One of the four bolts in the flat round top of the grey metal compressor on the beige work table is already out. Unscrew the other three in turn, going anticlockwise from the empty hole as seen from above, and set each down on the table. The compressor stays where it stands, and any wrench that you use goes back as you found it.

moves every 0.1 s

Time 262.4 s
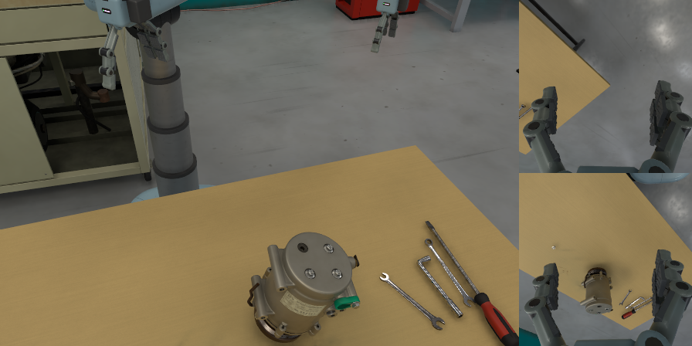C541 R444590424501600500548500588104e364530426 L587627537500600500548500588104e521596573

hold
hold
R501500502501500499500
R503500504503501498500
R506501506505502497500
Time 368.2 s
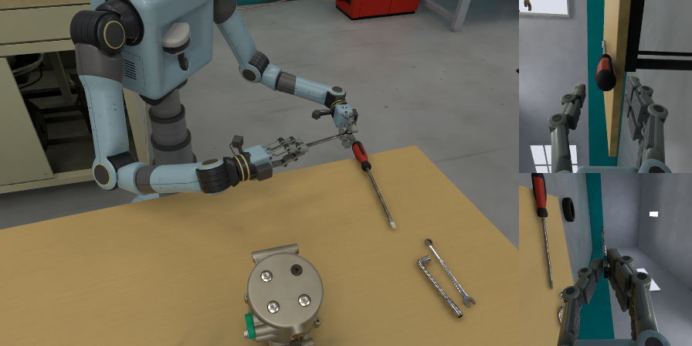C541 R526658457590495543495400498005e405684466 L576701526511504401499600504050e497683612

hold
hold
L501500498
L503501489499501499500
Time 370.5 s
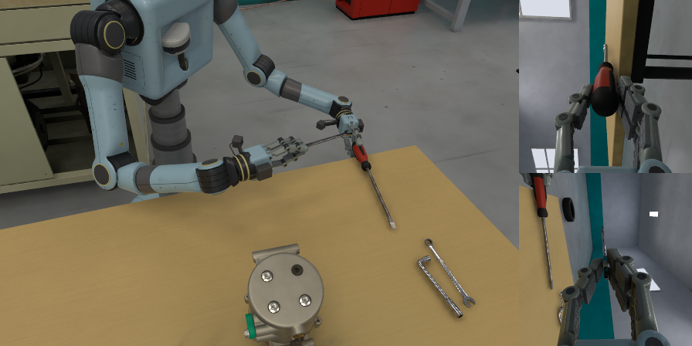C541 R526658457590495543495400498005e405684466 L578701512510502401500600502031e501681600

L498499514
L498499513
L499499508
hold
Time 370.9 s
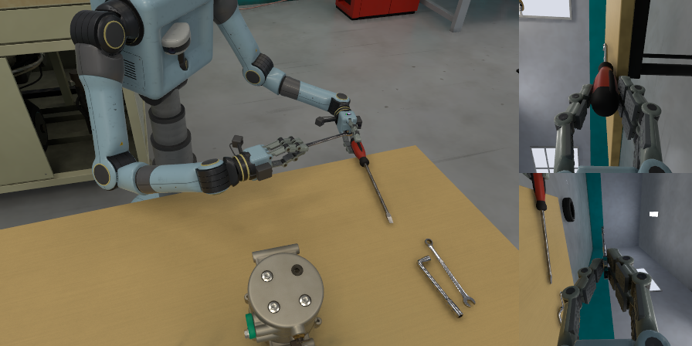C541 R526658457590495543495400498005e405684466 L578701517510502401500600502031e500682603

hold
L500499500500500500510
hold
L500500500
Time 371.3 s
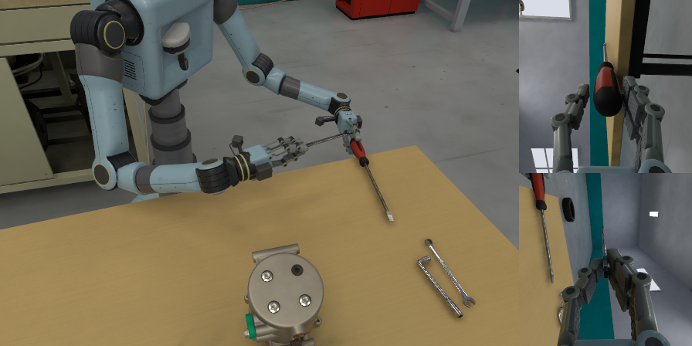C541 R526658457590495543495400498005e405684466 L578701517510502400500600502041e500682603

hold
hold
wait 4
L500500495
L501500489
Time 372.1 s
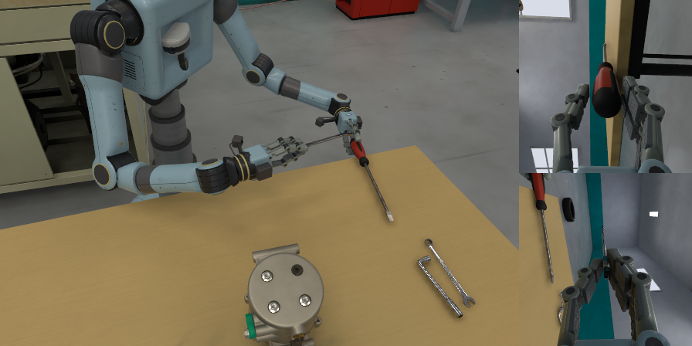C541 R526658457590495543495400498005e405684466 L578702516510502400500600502041e501682603

L501499486
L501499489
L500499494
hold
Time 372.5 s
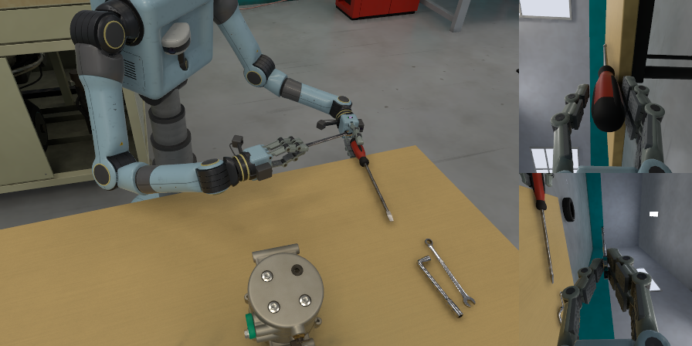C541 R526658457590495543495400498005e405684466 L579701512510502401500600502041e502681599

hold
L500500501500500500460
hold
hold
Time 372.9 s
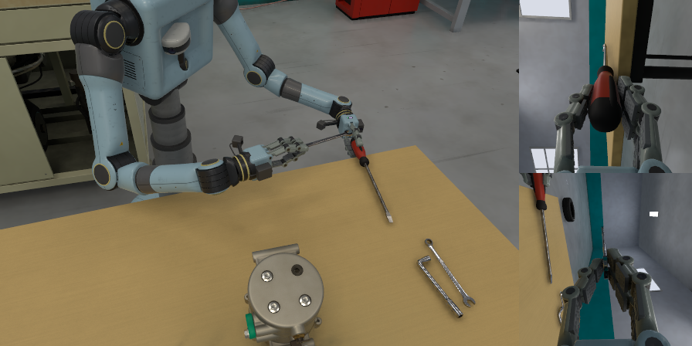C541 R526658457590495543495400498005e405684466 L579702512510502401500600502030e502681599

hold
hold
hold
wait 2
L500499500500500500511
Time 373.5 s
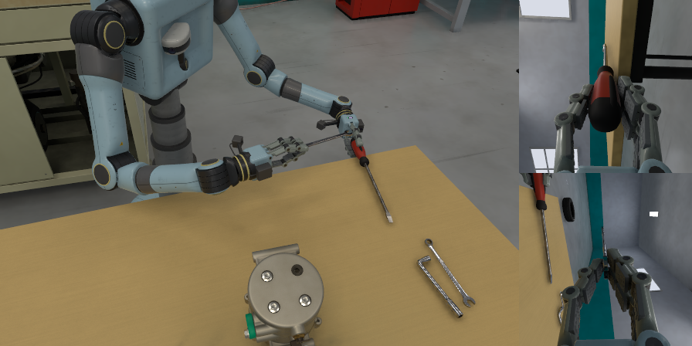C541 R526658457590495543495400498005e405684466 L579702512510502401500600502030e502681599

hold
hold
hold
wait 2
L499499505
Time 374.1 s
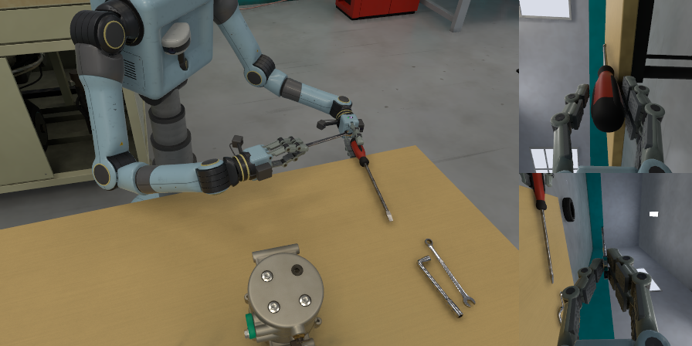C541 R526658457590495543495400498005e405684466 L579702512510502401500600502042e502681599

R501499500 L498499510
R505499501500503500500 L498499514
R509499502500507500500 L498499515
R512500502500510500500 L498499523
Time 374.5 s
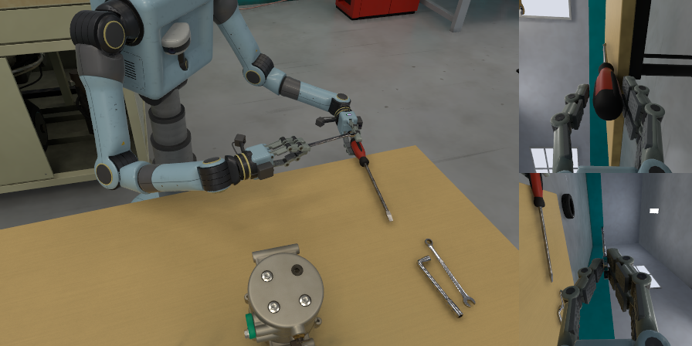C541 R527657457591495540495400498005e406685468 L578701516510503401500600503042e500682603

R512500502500510499500 L497499532
R512499502500509499500 L496499538
R512499502500509500500 L496496537
R512499501500510500500 L496479535
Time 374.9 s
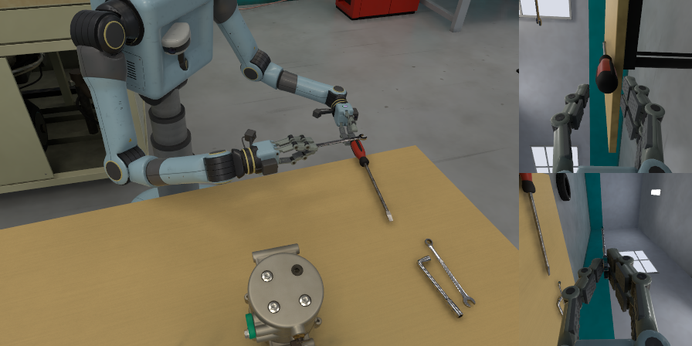C541 R533658458596495526495400499005e410688476 L577701530510503401500600503042e498682615

R512499501500510500500 L496462527499500500485
R511499501500509500500 L494458499499501500500
R511499501500509500500 L492465469498502500500
R512500501500509500500 L491468450497502500500
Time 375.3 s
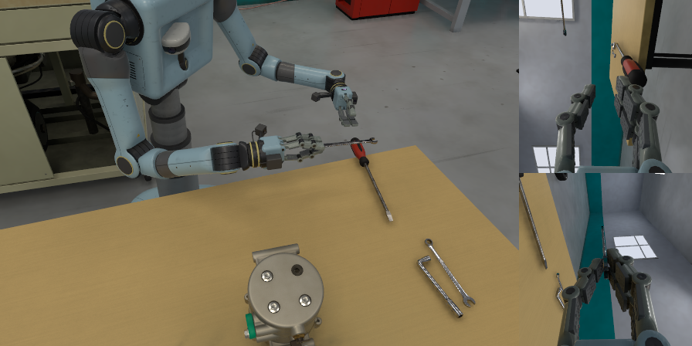C541 R538657458599495513495400500005e415689485 L575687532509502400500600502027e496682620

R512500501500510500500 L490469448498502500500
R512499502500510500500 L491469450498502500500
R511499502500509500500 L491470450498502500500
R507499501 L491470449498502499500
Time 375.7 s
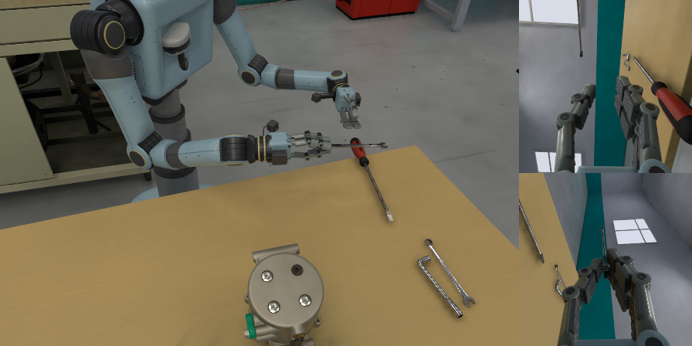C541 R543657459600495500495400500005e421689496 L571675512506499400500600499027e496684604

L490470449499502499500
L491471450499503500500
L492474452
L495480457499501500500
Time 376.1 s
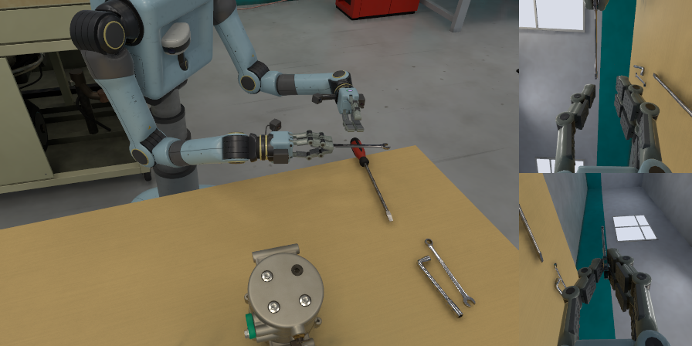C541 R544657459600495499495400500005e421689497 L567664492503497400500600497027e497681586

L497486461
L499491465
L500493466
L501495467
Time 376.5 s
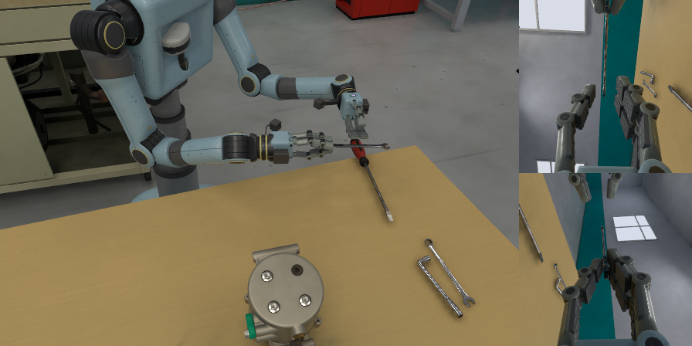C541 R544657459600495499495400500005e421689497 L567659477503496400500600496027e498676574

L501496469
L500497480
hold
hold
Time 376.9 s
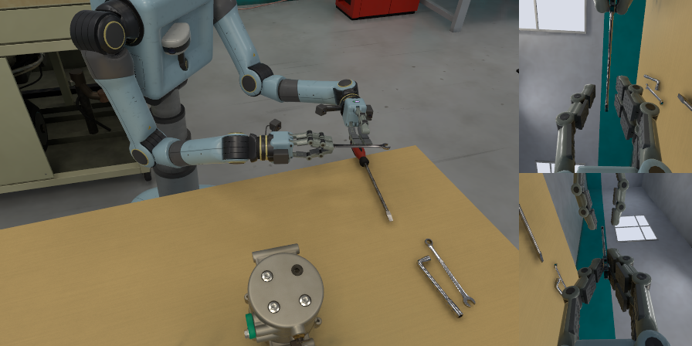C541 R544657459600495499495400500005e421689497 L567658468503496400500600496027e499673568

L500500501
hold
hold
L500500493500500500489
L500501486
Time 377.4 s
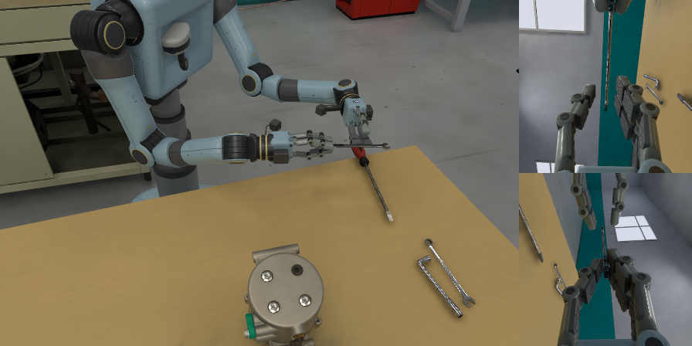C541 R544657459600495499495400500005e421689497 L567658468503496400500600496026e499672567

L500501481
L499501483
L500500489500500500500
hold
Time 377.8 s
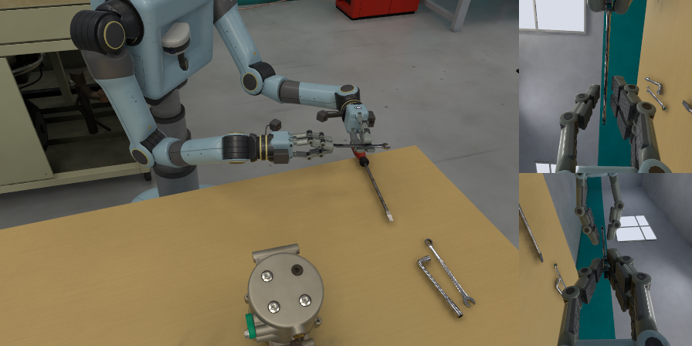C541 R544657459600495499495400500005e421689497 L567659461503496400500600496016e500669563

hold
hold
L499499501500500500485
hold
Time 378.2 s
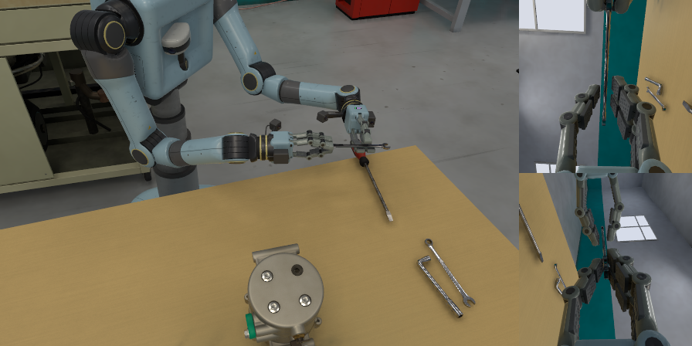C541 R544657459600495499495400500005e421689497 L567659461503496400500600496013e500669563

hold
hold
L500500500
hold
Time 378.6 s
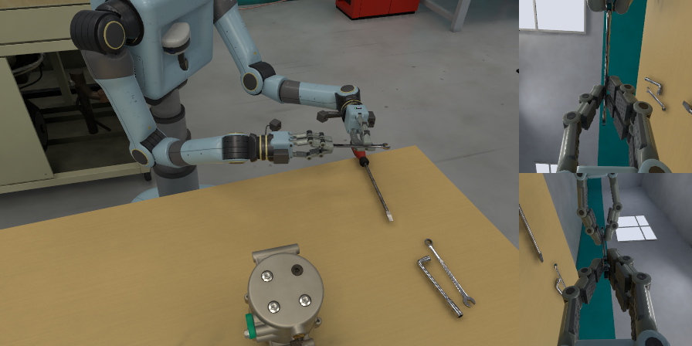C541 R544657459600495499495400500005e421689497 L567659461503496400500600496004e500669563

hold
hold
R499499500500500500518
hold
hold
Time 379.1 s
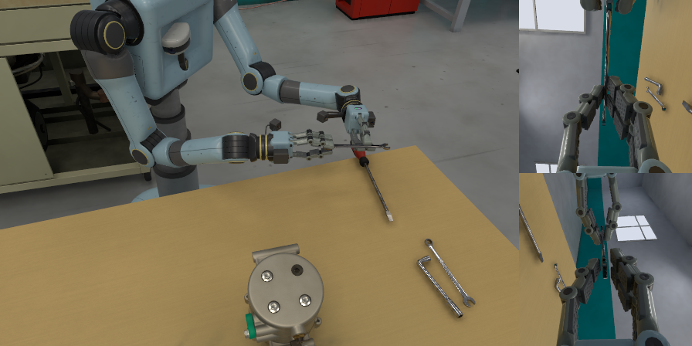C541 R543657459600495499495400500020e421689497 L567659461503496400500600496004e500669563

L499499500
hold
hold
R486500501
R472501502500499500500 L499499501500501500500
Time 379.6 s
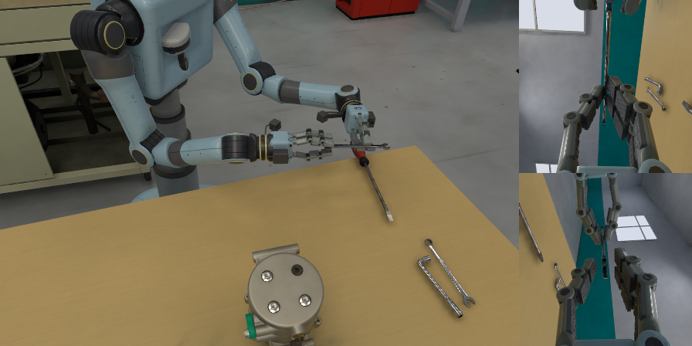C541 R542657459600495499495400500024e420690497 L567659461503496400500600496004e500669563

R466500509500491502500 L495499504500505500500
R471499515500482504500 L491499508500509500500
R479499516500477504500 L490500510500512500500
R485499514500476502500 L489499510500513500500
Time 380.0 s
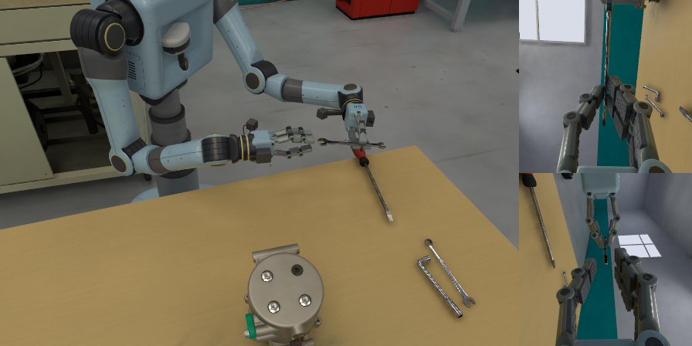C541 R530658464598499518499400500024e408690486 L564659463493497400500600497004e503669565

R489499512500476500500 L488499510500513500500
R492499511500476499500 L488500511500513500500
R494499511500476499500 L488500511499513500500
R497498512500476500500 L489498510499513500500
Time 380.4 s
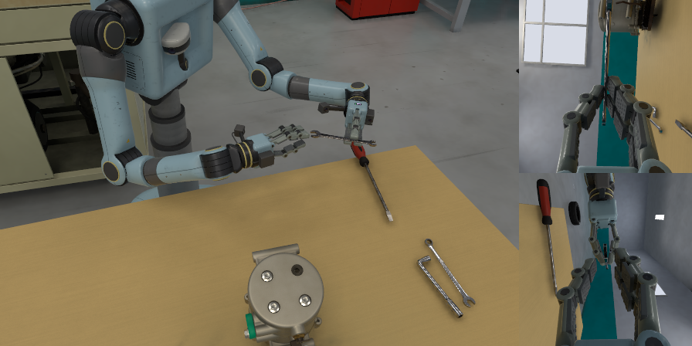C541 R527658468590499544499400500024e409687473 L560659467477496403499600497004e507666567

R499499513500476500500 L489499511500513500500
R501499514500476500500 L489499511500513500500
R502499516500476500500 L488500511500513500500
R504498518500476500500 L488499510500513500500
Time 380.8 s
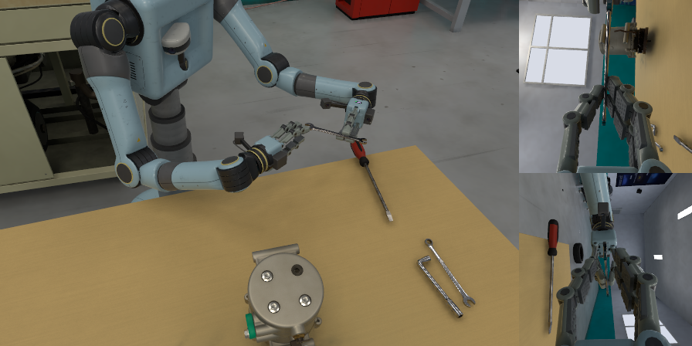C541 R527658473568499573499400500024e421683468 L555659472458496409498600496004e512663567

R504498520500476500500 L488499511500513500500
R504499520500478500500 L489499511500512500500
R503499513500485500500 L493499507500508500500
R501499506
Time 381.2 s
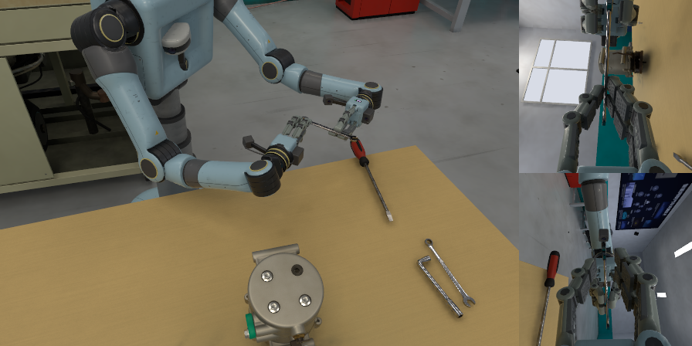C541 R529657480546499589499400499024e436678469 L551659475446496416498600497004e515659566

hold
hold
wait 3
R500500500
hold
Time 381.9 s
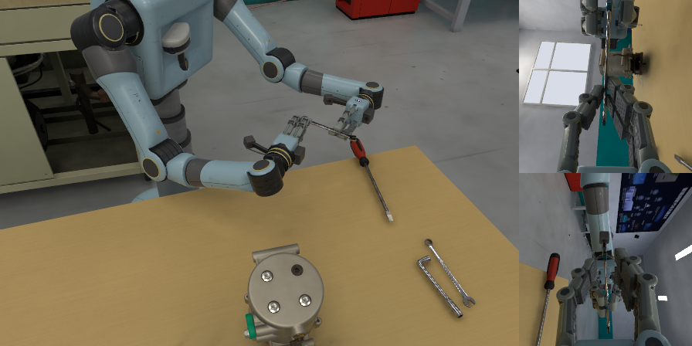C541 R529657481543499590499400500024e437678469 L551659475445496417498600497004e516659566

hold
hold
R502500507499500500493
R505500514
R507500519
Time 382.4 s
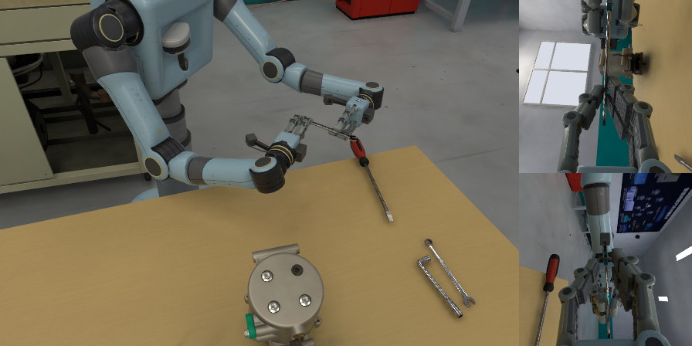C541 R530658483543500590499400500017e438678471 L551659475445496417498600497004e516659566

R506499518
R503500512
hold
hold
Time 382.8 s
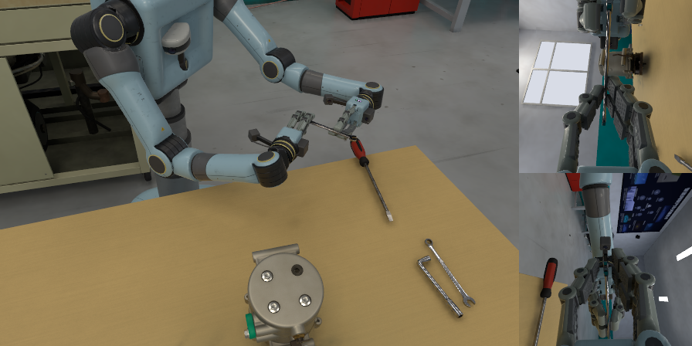C541 R532658488544500590500400500017e439679475 L551659475445496417498600497004e516659566

hold
R500499500
R500499501500500501483
hold
hold
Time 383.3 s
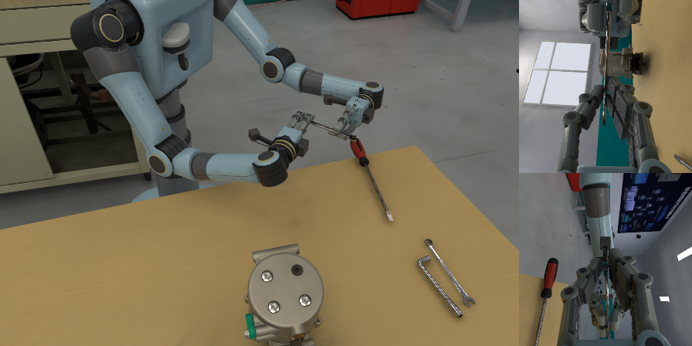C541 R532658488544500590500400500010e439679475 L551659475445496417498600497004e516659566

hold
hold
hold
hold
hold
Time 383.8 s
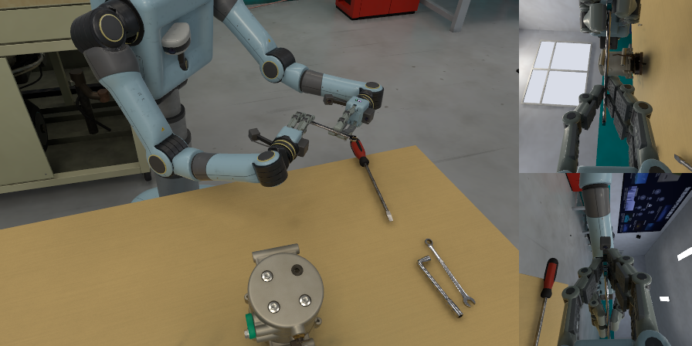C541 R532658488544500590500400500005e439679475 L551659475445496417498600497004e516659566

L500500501500500500511
hold
hold
L499499500
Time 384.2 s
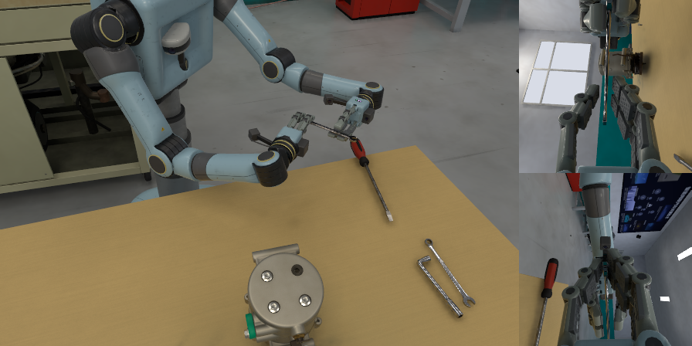C541 R532658488544500590501400500005e439679475 L551659475445496417498600497017e516659566

hold
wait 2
L505500508
L510501516
L514503524
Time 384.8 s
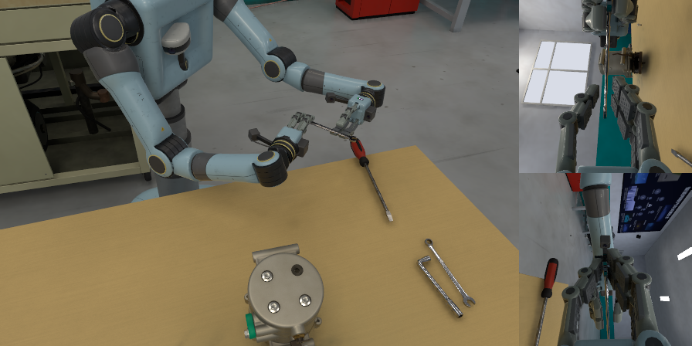C541 R532658488544500590501400500005e439679475 L554659479445496417498600497017e517659568

L514505526500499500524
L514510532501494500500
L515516537501488500500
L515521543501485500500
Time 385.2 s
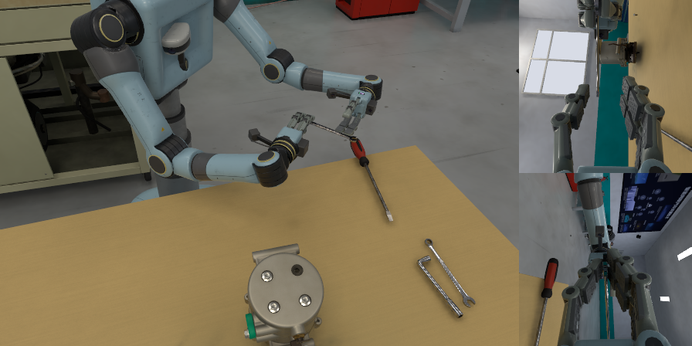C541 R532658488543500590501400500005e439679475 L560664493454497411498600498041e516665578

L515523545501484499500
L515524546501484499500
L515524546501483500500
L516524546501483500500
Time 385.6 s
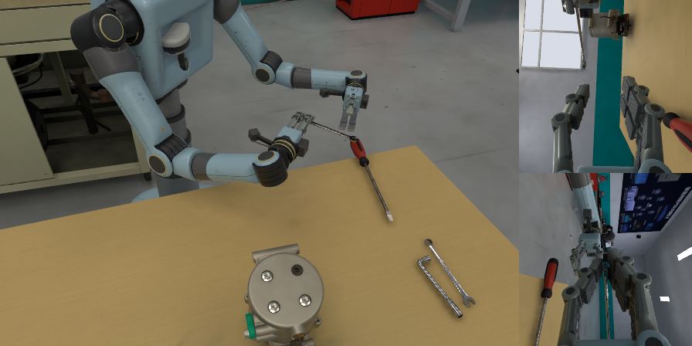C541 R532658488543500590501400500005e439679475 L566673511475500403499600500041e509676596

L516524546501484500500
L516524546501484500500
L515524545501484500500
L514524541501483499500
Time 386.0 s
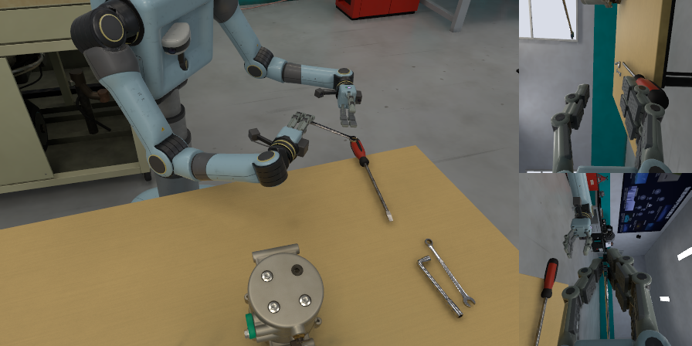C541 R532658488543500590501400500005e439679475 L573683529497502400500600502041e502681615

L513525535501484499500
L509527520501490500500
L506528506
L503527491
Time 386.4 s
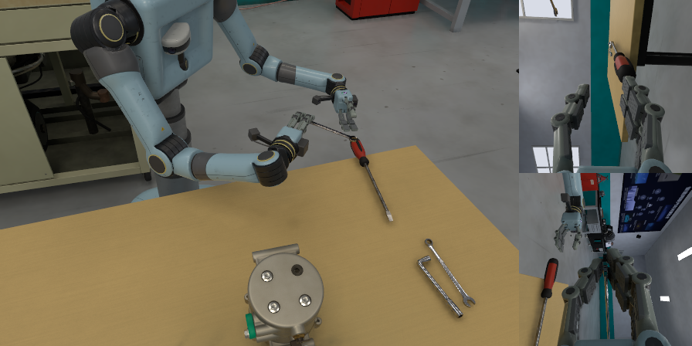C541 R532658488544501590501400500005e439679475 L576694536509503400500600503041e497682622

L502524483
L502518475
L502511471
L502505478
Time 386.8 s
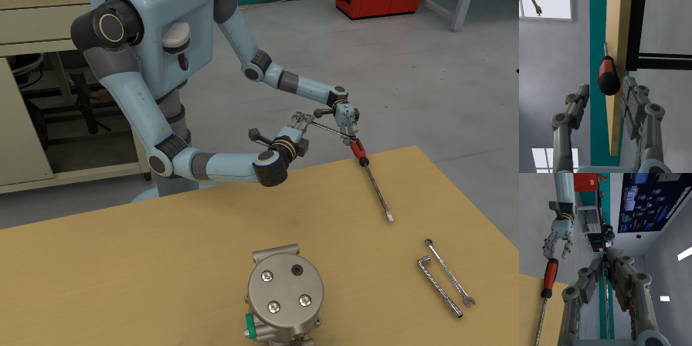C541 R532658488544501590501400500005e439679475 L577701526509502400500600502041e499682612

hold
L500500500
hold
hold
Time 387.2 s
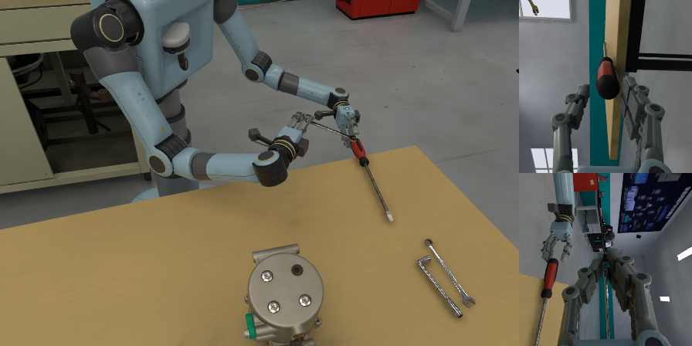C541 R532658488544500590501400500005e439679475 L577701525509503400500600503041e499682610

L501501483
L503501468500499500500
L503500464
L502500475
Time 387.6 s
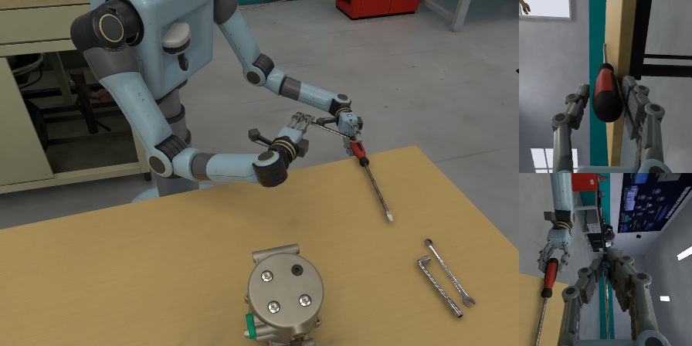C541 R532658488544500590501400500005e439679475 L578701514510502400500600502041e501681602

L501500487500500500500
hold
hold
hold
L500499501500500500460
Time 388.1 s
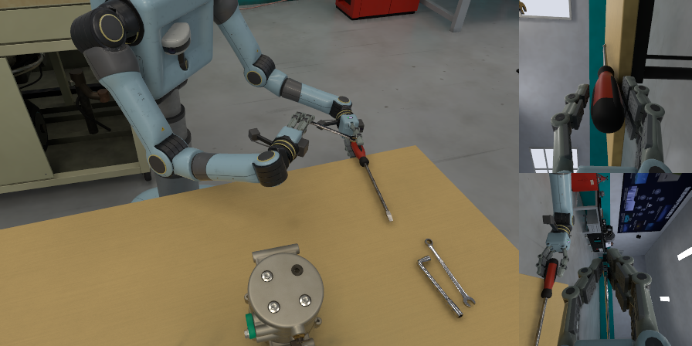C541 R532658488543500590501400500005e439679475 L579702512510502400500600502041e502681599

hold
hold
hold
hold
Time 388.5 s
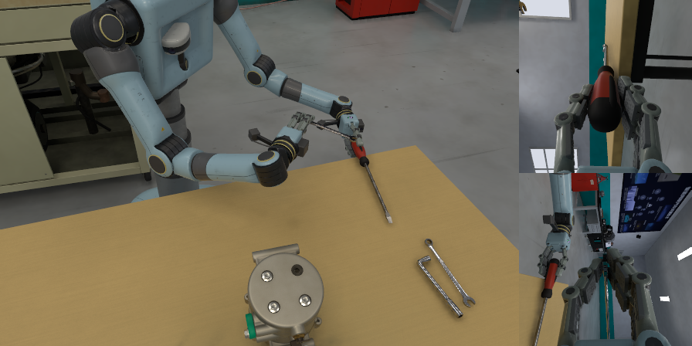C541 R532658488544500590501400500005e439679475 L579702512510502400500600502030e502681599

hold
hold
hold
L499497500
L499493500
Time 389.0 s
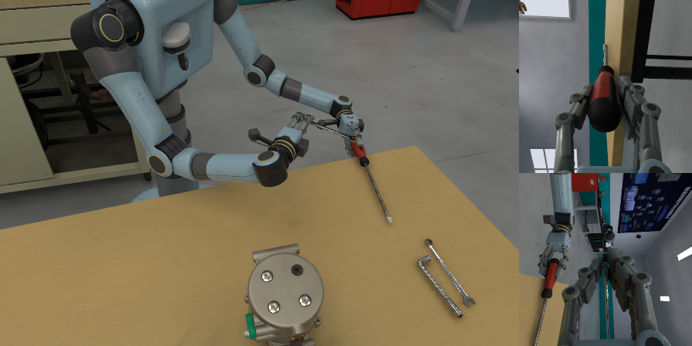C541 R532658488544500590501400500005e439679475 L579701512510503401499600503030e502681599

L499488501
L500485502
L500484502
L499485502
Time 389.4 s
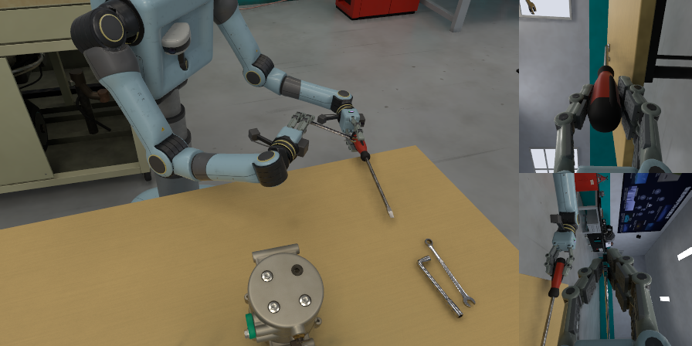C541 R532658488544500590501400500005e439679475 L579696513510503401500600503030e501681601

L499489501
hold
hold
hold
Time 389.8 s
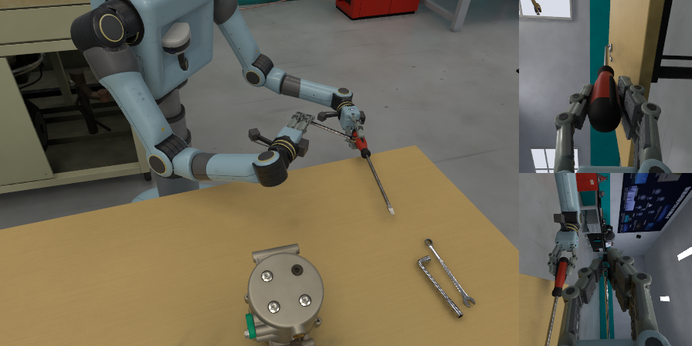C541 R532658488544500590501400500005e439679475 L579694513510503400500600503030e500682602

R494489481501505500500 L500490500
R489479462502509501500 L500480500
R485473450503512502500 L499473500
R485472451505513502500 L499474500
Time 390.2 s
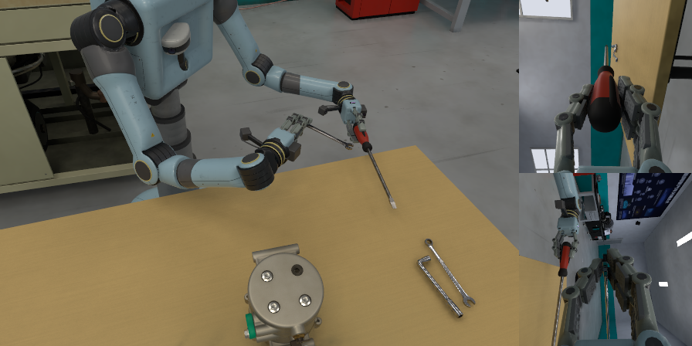C541 R528651476552500585502400498005e433678465 L578688513510503401500600503030e500682603

R486472451505513502500 L499475499
R486472451504513502500 L498477497
R485473451504513501500 L495480492498503500500
R485473451504513501500 L493485487497507500500
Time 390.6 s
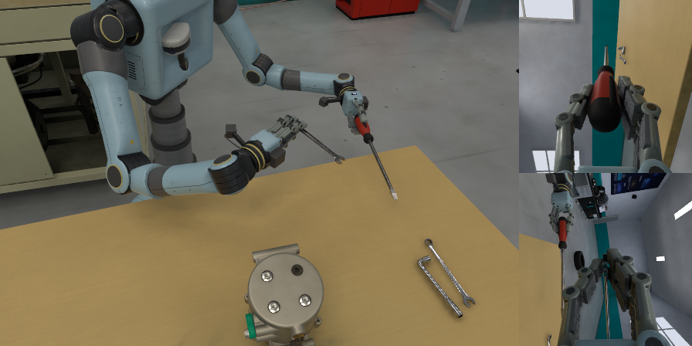C541 R522640457566497575504400492005e420674451 L578679512509503400500600502030e501682603

R485473450505513502500 L491487483496509500500
R486473450505513502500 L490490482497509500500
R486475450504513502500 L489490482497508500500
R486478450504513501500 L489490482497508500500
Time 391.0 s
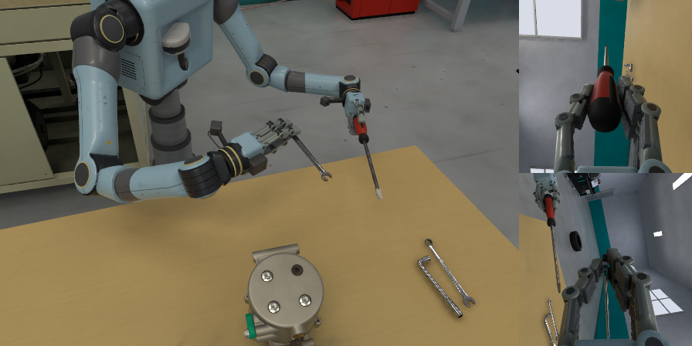C541 R516629435580495560506401485005e407665438 L573675504495498400499600498030e504679596

R487484449504514502500 L490491482498509500500
R488491449505515502500 L490490482498509500500
R489496448505516502500 L490490482497508500500
R489498448505516502500 L490490482497508500500
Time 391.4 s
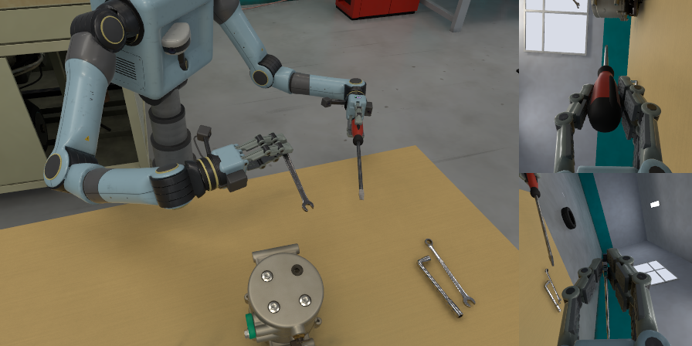C541 R511626414590494543505403477005e396655430 L569671496483494402499600494030e507676589

R489500448504516503500 L490490482497509500500
R490500448504516503500 L490490482497509501500
R490500447505516503500 L489491482497508501500
R490500451505515502500 L490491484498508500500
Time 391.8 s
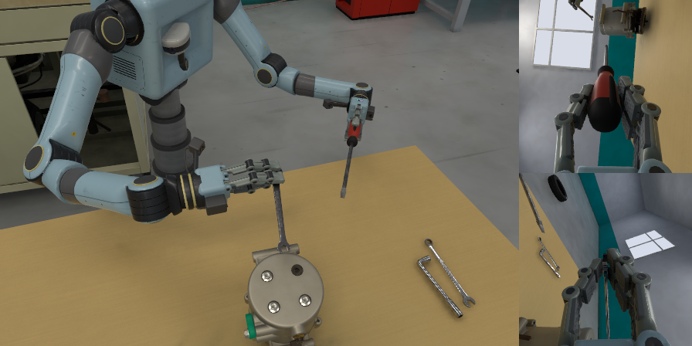C541 R507625394597496522503405469005e389648427 L565668489472490405497600491030e511671582

R493500468503510501500 L494493489
R497500487 L498496496499502500500
hold
hold
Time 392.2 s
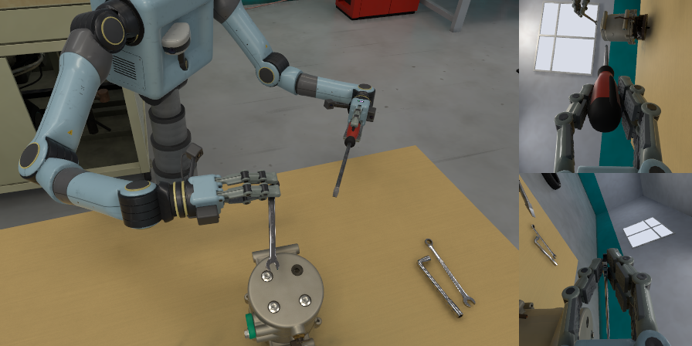C541 R506626388599496516501405468005e387646426 L565667487468490406497599490030e512669579

hold
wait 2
R499499501
hold
hold
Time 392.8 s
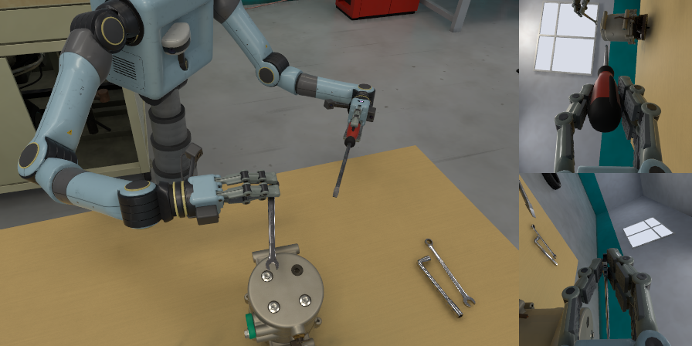C541 R505626388599496516501405468005e387646426 L565667487468490406497599490030e512669579

hold
R500498501
hold
Re499502497 Le500507500
R499498500e498504496 L500498501e500513500
